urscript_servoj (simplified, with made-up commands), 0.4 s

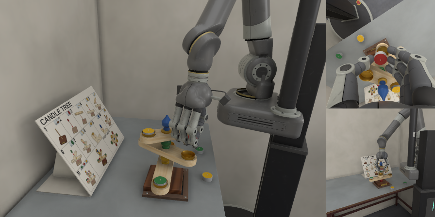R joints -23 8 48 135 -21 44 -11, 193 345 218, 1 4 -100, 20 98 4, 35, tips 0 -30 176, 30 26 178, 0 28 178, -30 26 178. Torso joints 784. Base. Camera -6 968 544, 41 -85 -34, -90 -44 3
servoj([-0.3963, 0.1416, 0.8450, 2.3500, -0.3751, 0.7736, -0.1997])
rq_move(196)
set_thumb([0.000, -0.030, 0.176])
set_index([0.030, 0.026, 0.178])
set_middle([0.000, 0.028, 0.178])
set_ring([-0.030, 0.026, 0.178])
set_torso([0.784])
set_base([0.000, 0.000, 0.0000])

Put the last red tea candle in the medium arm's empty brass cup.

servoj([-0.4827, 0.2360, 0.7678, 2.3464, -0.4637, 0.6880, -0.0826])
rq_move(203)
set_thumb([0.000, -0.029, 0.176])
set_index([0.030, 0.025, 0.178])
set_middle([0.000, 0.026, 0.177])
set_base([0.000, 0.000, 0.0001])
